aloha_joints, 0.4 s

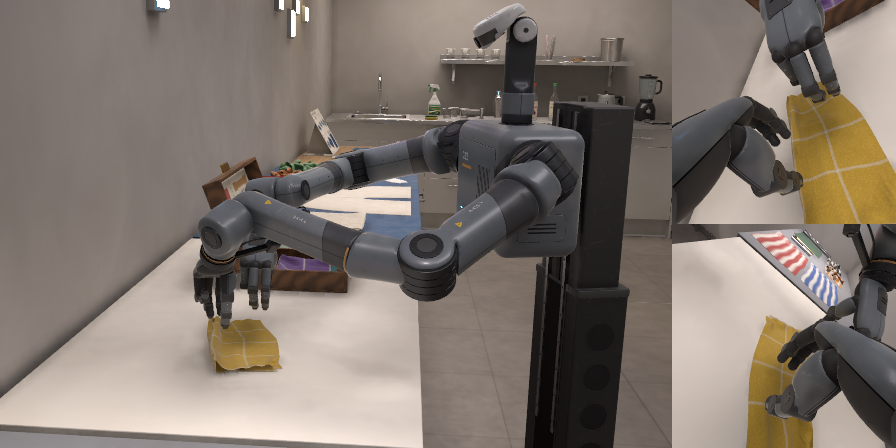R joints 57 51 -60 105 85 -54 -17, 559 -26 930, 1 1 -100, 24 97 1, 47, tips 17 15 123, 26 79 125, 6 79 125, -13 40 67. L joints 52 37 -39 81 82 -72 -36, 647 79 932, -1 -1 -100, -26 96 -1, 48, tips 16 -15 124, 26 -79 125, 6 -79 125, -13 -40 66. Torso joints 662. Base. Camera 650 1494 1415, -15 -97 -21, -99 15 1
[0.914, 0.638, -0.683, 1.406, 1.426, -1.254, -0.629, 0.50, 0.016, -0.015, 0.124, 0.026, -0.079, 0.125, 0.006, -0.079, 0.125, -0.013, -0.040, 0.066, 1.002, 0.896, -1.046, 1.838, 1.481, -0.949, -0.303, 0.49, 0.017, 0.015, 0.123, 0.026, 0.079, 0.125, 0.006, 0.079, 0.125, -0.013, 0.040, 0.067, 0.662, 0.000, 0.000, 0.000]

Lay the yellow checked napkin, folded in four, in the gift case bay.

[0.979, 0.538, -0.711, 1.253, 1.470, -1.281, -0.804, 0.50, 0.016, -0.015, 0.124, 0.026, -0.078, 0.125, 0.006, -0.078, 0.125, -0.013, -0.041, 0.067, 1.038, 0.776, -1.064, 1.716, 1.545, -0.989, -0.474, 0.49, 0.017, 0.016, 0.123, 0.026, 0.079, 0.125, 0.006, 0.079, 0.125, -0.013, 0.041, 0.067, 0.662, 0.000, 0.000, 0.000]
